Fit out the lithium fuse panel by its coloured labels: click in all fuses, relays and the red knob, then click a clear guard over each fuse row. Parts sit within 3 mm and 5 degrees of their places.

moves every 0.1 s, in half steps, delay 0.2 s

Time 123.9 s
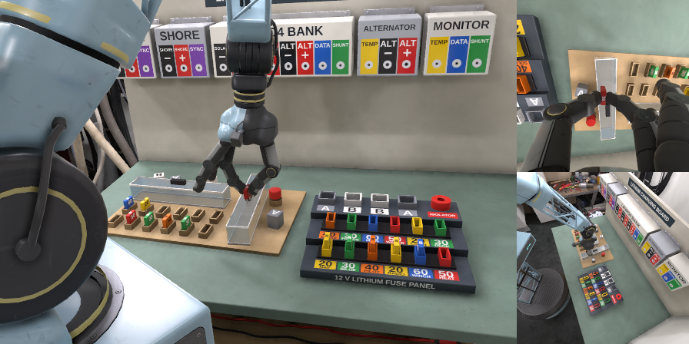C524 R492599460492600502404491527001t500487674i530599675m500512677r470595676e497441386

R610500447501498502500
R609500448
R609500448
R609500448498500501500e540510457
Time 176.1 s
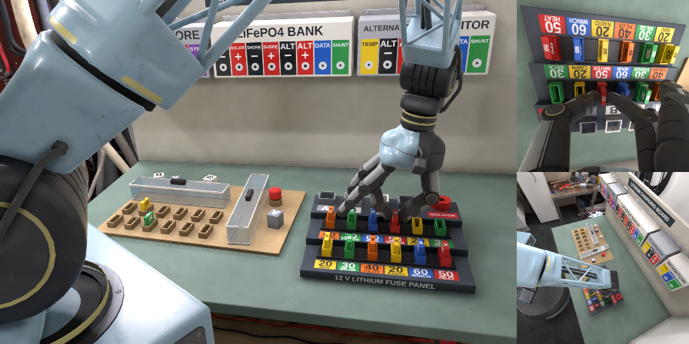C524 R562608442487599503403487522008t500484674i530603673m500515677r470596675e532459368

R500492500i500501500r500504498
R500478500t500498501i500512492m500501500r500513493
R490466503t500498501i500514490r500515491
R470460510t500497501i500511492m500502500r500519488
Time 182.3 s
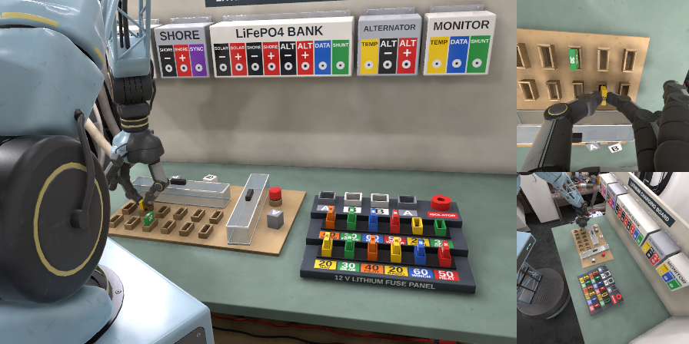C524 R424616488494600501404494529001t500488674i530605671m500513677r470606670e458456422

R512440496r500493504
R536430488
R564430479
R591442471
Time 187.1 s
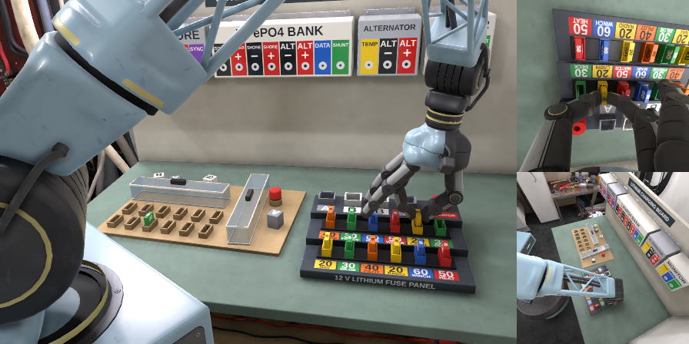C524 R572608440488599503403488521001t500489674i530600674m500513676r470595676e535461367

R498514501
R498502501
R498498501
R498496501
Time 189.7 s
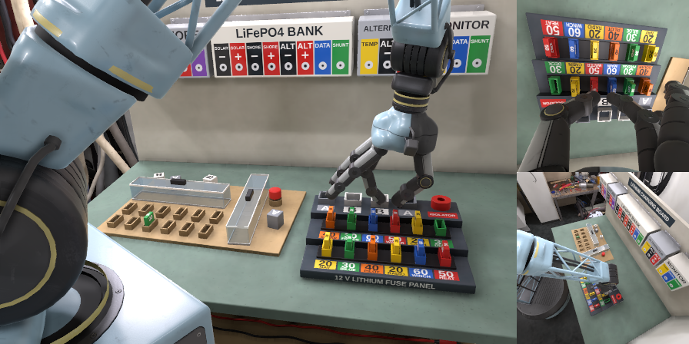C524 R552600444488599503403488522012t500482675i530614666m500517677r470614665e522450369

R382500524500502500500r500504497
R382500524
R382498524499502498500i500502499r500504497
R384498522r500503497
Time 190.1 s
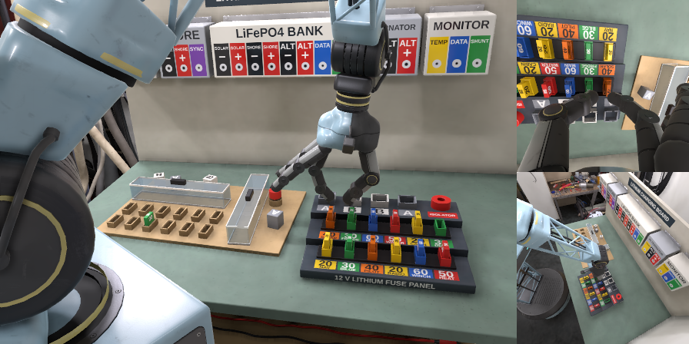C524 R531600449489599503403489523015t500480675i530623658m500518678r470622659e514445373

R382498524500502500500
R384500525500502500500
R382500524500502500500
R382500524
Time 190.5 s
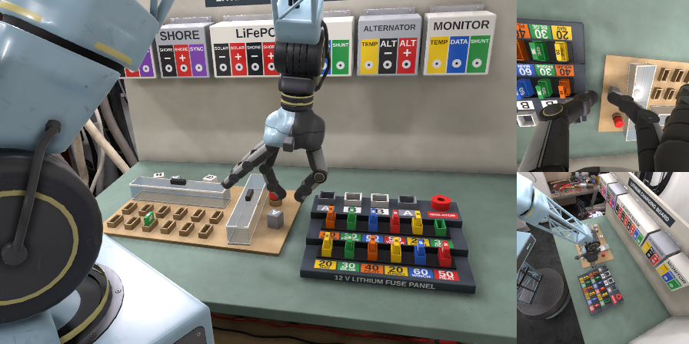C524 R507599454491600503404490524015t500480676i530625657m500518678r470625657e503441380

R384498522500502500500
R385500524499502498500
R382500524
R381500525
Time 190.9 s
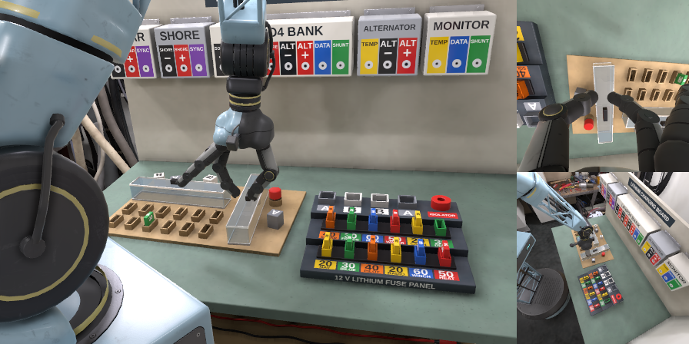C524 R484599459492600503404491526015t500480676i530625657m500518678r470625657e491439387

R382500524500502500500
R384500525e429500536
R384506525499502498500e429506539
R385516524
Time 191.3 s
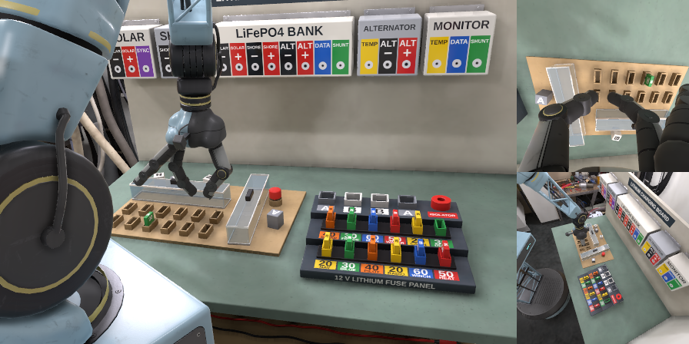C524 R460600464493600502404492527015t500480676i530625657m500518678r470625657e478438395

R402530519
R424542515502502499500
R452544509
R477538502
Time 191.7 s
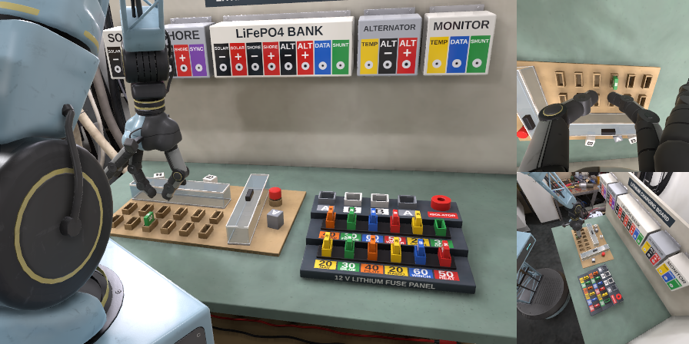C524 R437603468494600501404494528015t500480676i530625657m500518678r470625657e465441404

R493524500
hold
hold
hold
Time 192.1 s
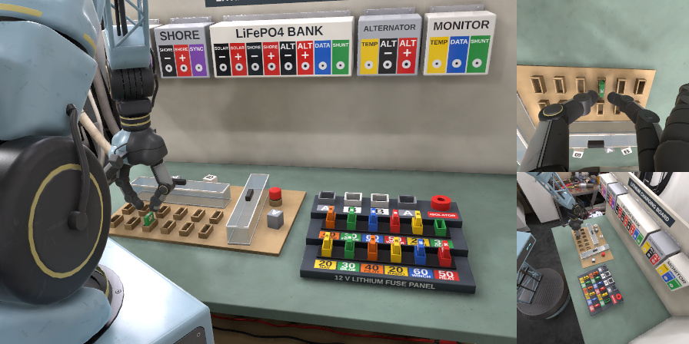C524 R430610470494600502404494529015t500480676i530625657m500518678r470625657e459445410

hold
R503510500
R503520500
R503524500500502500500
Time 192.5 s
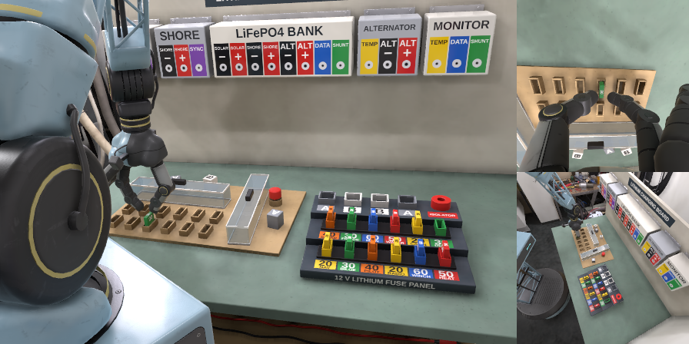C524 R430611470494600502404494529015t500480676i530625657m500518678r470625656e459445411

R500520500
R499516498
R500512500
R500506500
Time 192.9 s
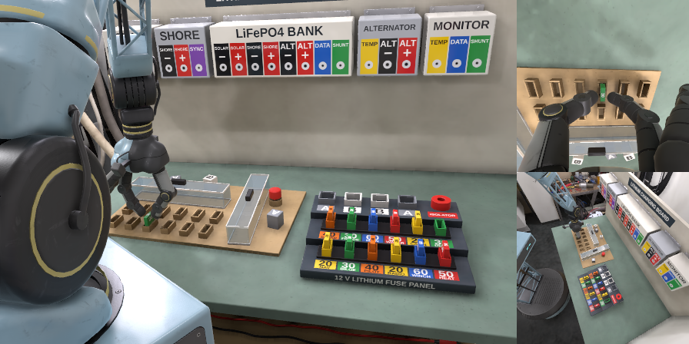C524 R431615470494600502405494530015t500480676i530625657m500518678r470625656e459447413

hold
hold
Rt500501500m500499500
Rt500505500m500496500
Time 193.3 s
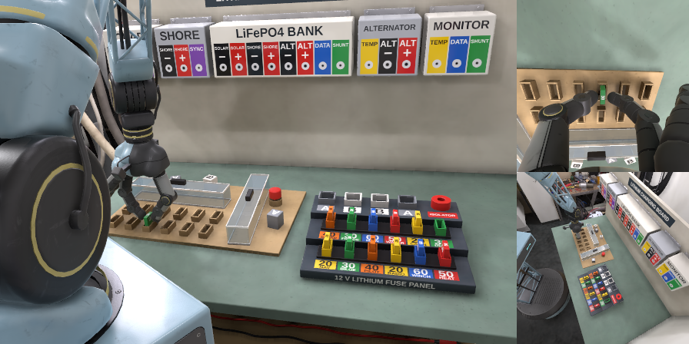C524 R431616470494600502405494530015t500480676i530625657m500518678r470625656e459448415

hold
Rm500496500
Rt500505500m500496500
Rt500505500m500495500
Rt500506498i500499501m500490496r500498501
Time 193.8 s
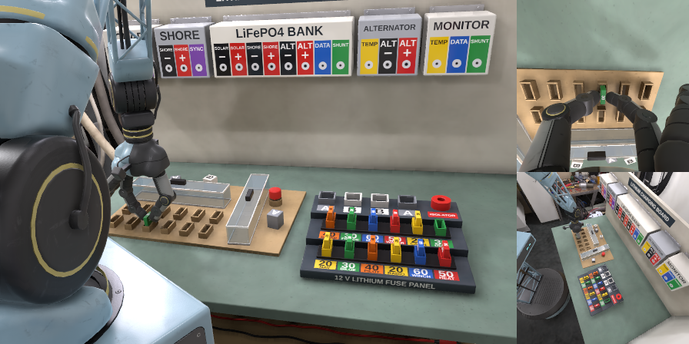C524 R431616470494600502405494530007t500484676i530625657m500514678r470625656e459448414

Rt500519490i500496504m500469483r500493506
Rt500531481i500493506m500453467r500493506
Rt500534478i500491507m500450462r500492506
Rt500534479i500490507m500449462r500492506
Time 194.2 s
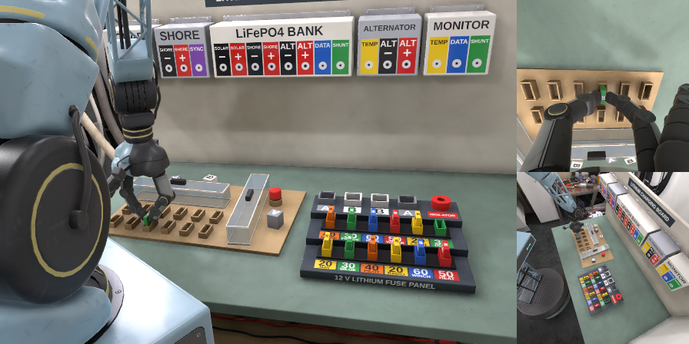C524 R431616470494600502405494530002t500487675i530621660m500512677r470620661e459448414

Ri500493505r500492506
Ri500497502r500492505
Rr500492505
R500498500r500492505
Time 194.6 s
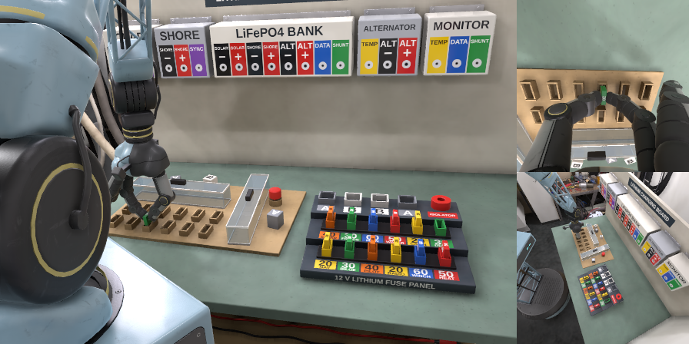C524 R431616470494600502405494530001t500488674i530606671m500512677r470611667e459448415

R500488500i500503498r500492505
R502474499i500503498r500492505
R504456499r500492504
R510440497
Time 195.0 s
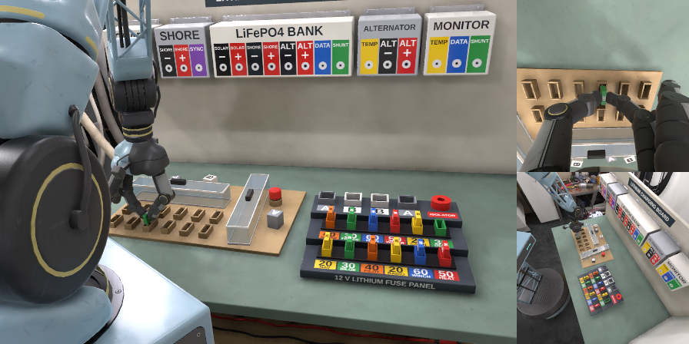C524 R431614470494600502405494530001t500488674i530605672m500512677r470601673e459447413

R535430493
R565430486498498501500r500497501
R593444480
R607460479
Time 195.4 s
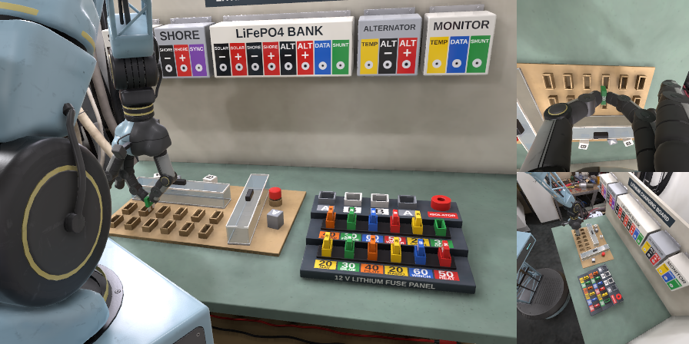C524 R437601468494600502405494529001t500488674i530605672m500512677r470596676e464439402

R615478476500500503500
R616488475
R619496475501498502500
R618498476
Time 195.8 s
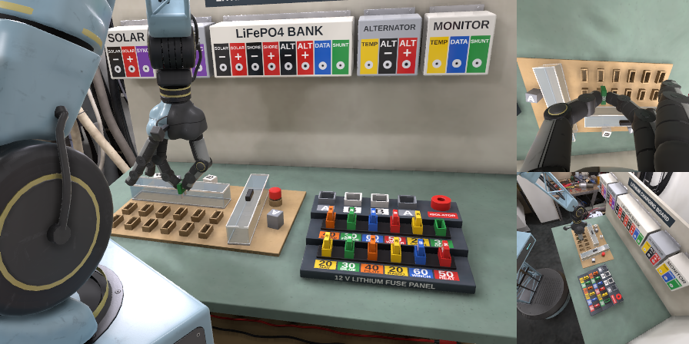C524 R460595464493600502404492529001t500488674i530605672m500512677r470594676e477436392

R618500476500498500500
R618500476
R618500476498498501500e551506471
R616500475
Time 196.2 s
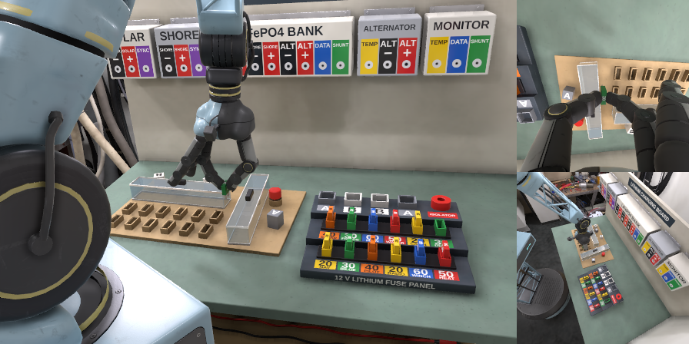C524 R481595459492600502404492527001t500488674i530605672m500512677r470594676e486436386

R616500475501500502500
R618500474
R618500474500498500500
R618500476500498500500
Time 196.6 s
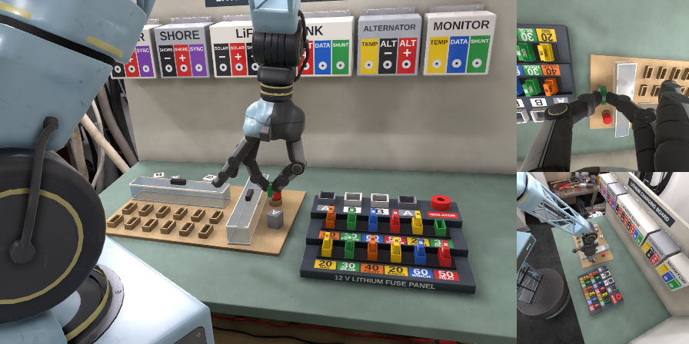C524 R504595454490600502404490526001t500488674i530605672m500512677r470594676e497438380

R616502478
R618500476500498500500
R618500476500498500500
R616500475501498502500
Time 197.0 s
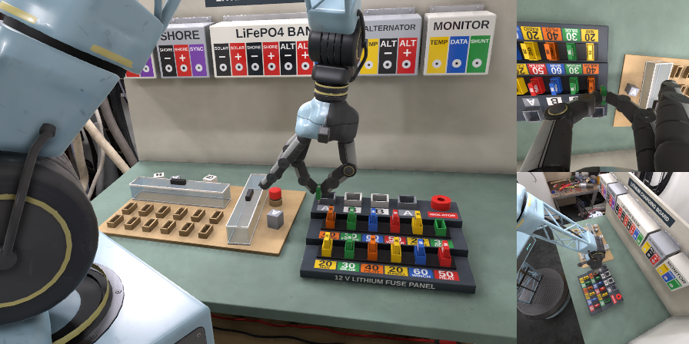C524 R531595448490599502404489525001t500488674i530605672m500512677r470594676e511443372

R616500475
R618500476
R618502476500500500500
R615502476500498500500
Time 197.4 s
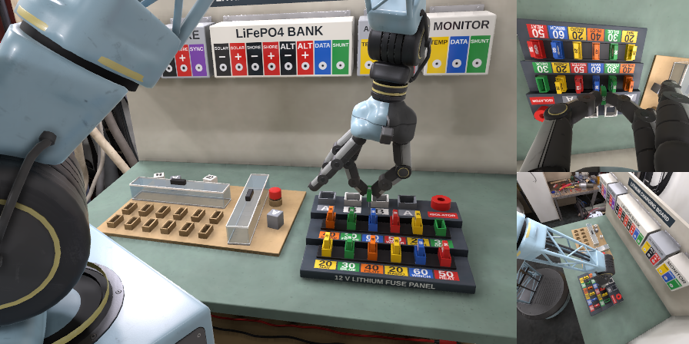C524 R555595443488599503404488524001t500488674i530605672m500512677r470594676e522449367

R599506478
R578510484
R548516491500500500500
R528520494
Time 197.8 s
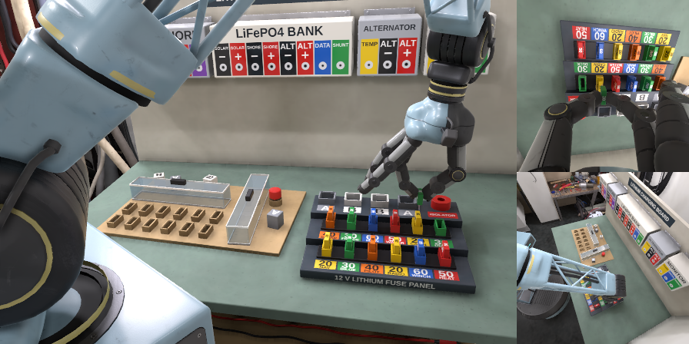C524 R574596439487599503404487523001t500488674i530606672m500512677r470594676e529455364

hold
hold
R498498501
hold
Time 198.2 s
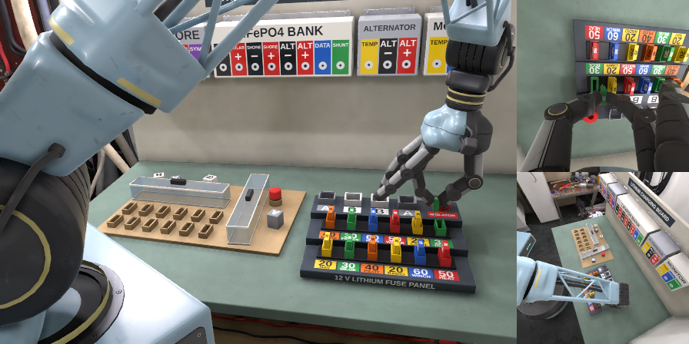C524 R579599438487599503404487523001t500488674i530606672m500512677r470594676e534459363

hold
R510506500
R519512498502500499500
R520518497t500532480m500448461
R513518498
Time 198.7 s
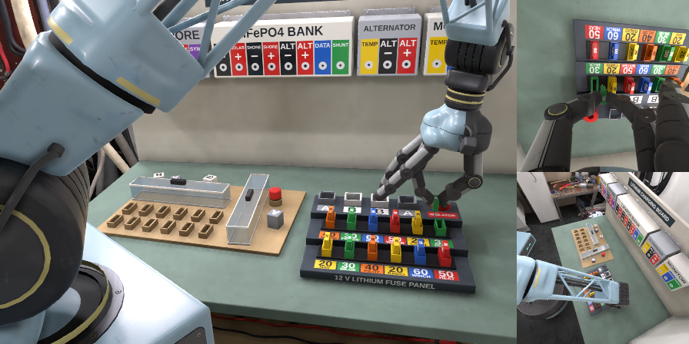C524 R579599438488599503403487523001t500488674i530606672m500512677r470594676e534459364

R504520499
R500522500
R498520501
R500520500
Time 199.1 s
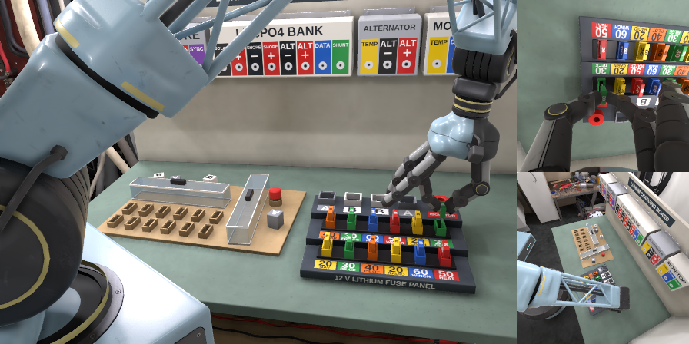C524 R583603438488599503403487523001t500488674i530606672m500512677r470594676e536462364

R500522500
R500526500501500502500
R500530500
R500536500
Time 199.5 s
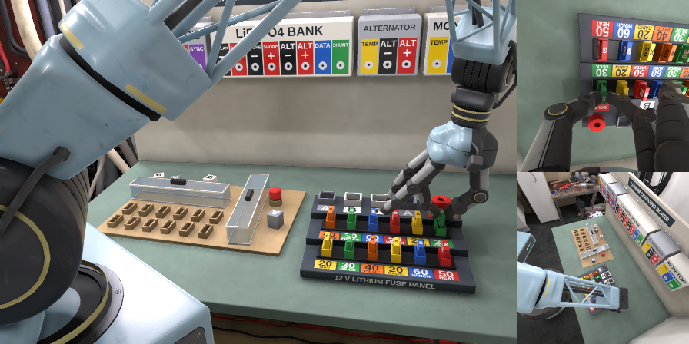C524 R582606438488599503403487523001t500488674i530606672m500512677r470594676e538464365

R498530501t500532480m500449463
R498528501
R498516501
R498504501
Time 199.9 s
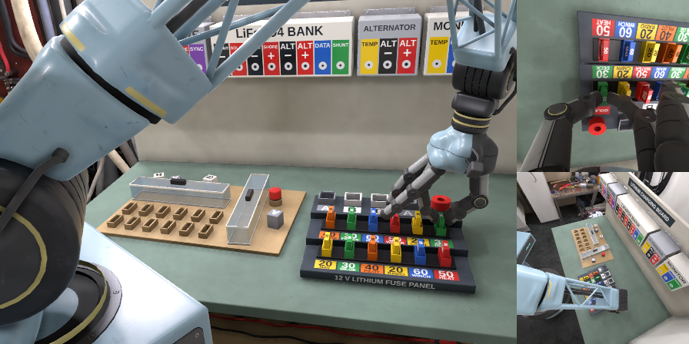C524 R583609438487599504404487523001t500489673i530606672m500513676r470594676e539466365

R498500501
R498498501
hold
hold
